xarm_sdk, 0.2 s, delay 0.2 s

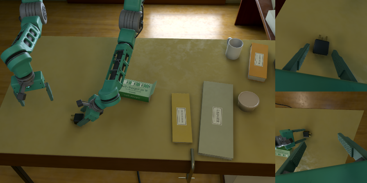R 391 -275 256, 0 0 -100, 0 -100 0, 104. L 364 -131 31, -20 -61 -77, -95 31 0, 71. Base. Camera 1180 -16 1213, -60 12 -79, 23 97 -2
right.set_servo_cartesian([390.5, -274.8, 256.4, 179.9, 0.0, 0.0])
right.set_gripper_position(850)
left.set_servo_cartesian([363.5, -130.6, 30.6, 179.7, -40.1, -107.6])
left.set_gripper_position(580)
base.move(0.0, 0.0, 0.0)

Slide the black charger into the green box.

right.set_servo_cartesian([390.3, -274.6, 256.3, 180.0, 0.0, 0.0])
left.set_servo_cartesian([359.5, -141.7, 15.8, 179.9, -40.0, -107.5])
base.move(-0.1, -0.2, 0.0)
